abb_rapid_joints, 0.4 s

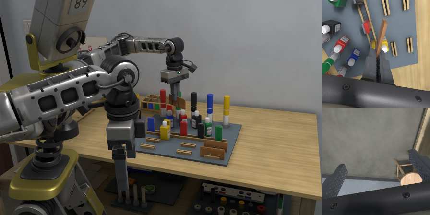R joints 9 110 13 120 118 -98 32, 301 -364 1127, 0 0 -100, 0 100 0, 110. L joints 103 72 -95 113 -83 95 -5, 389 326 1021, 1 -1 -100, -72 -70 0, 3. Torso joints 424. Base. Camera 423 -987 1524, -7 92 -38, 100 6 -4
T_ROB_R: MoveAbsJ [9.2,109.8,12.6,119.6,118.3,-98.5,32.3], vmax, fine, tool0;
T_ROB_R: g_MoveTo 110.0;
T_ROB_L: MoveAbsJ [102.8,72.1,-94.6,112.8,-83.4,94.9,-4.9], vmax, fine, tool0;
T_ROB_L: g_MoveTo 2.9;
Set_torso [423.9];
Set_base [0.0,0.0,0.0];

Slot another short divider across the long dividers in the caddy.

T_ROB_L: MoveAbsJ [103.5,83.1,-91.4,105.6,-84.9,101.1,-37.5], vmax, fine, tool0;
T_ROB_L: g_MoveTo 0.0;
Set_base [-0.2,0.0,0.0];
